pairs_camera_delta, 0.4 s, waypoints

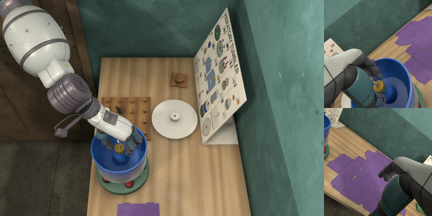R -233 411 788, -4 56 83, 100 -4 7, 119, tips 21 -14 152, 30 130 154, 6 130 154. L -131 119 1023, -1 56 83, -99 -13 8, 37, tips 21 -29 153, 34 -87 155, 9 -87 155. Base. Camera 1098, 3 -55 -83

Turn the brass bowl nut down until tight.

R: position x=+0 y=+0 z=+0 rotation rx=+0.4 ry=-0.1 rz=-0.1 thumb thumb_x=+0 thumb_y=+0 thumb_z=+0 index index_x=+0 index_y=+0 index_z=+0 middle middle_x=+0 middle_y=+0 middle_z=+0 | L: position x=+0 y=+1 z=-1 rotation rx=+2.5 ry=-24.9 rz=-37.4 grip=-1 thumb thumb_x=+0 thumb_y=+0 thumb_z=+0 index index_x=+0 index_y=-1 index_z=+0 middle middle_x=+0 middle_y=+0 middle_z=-1 | base forward=+0 left=+0 turn_left=+0.0
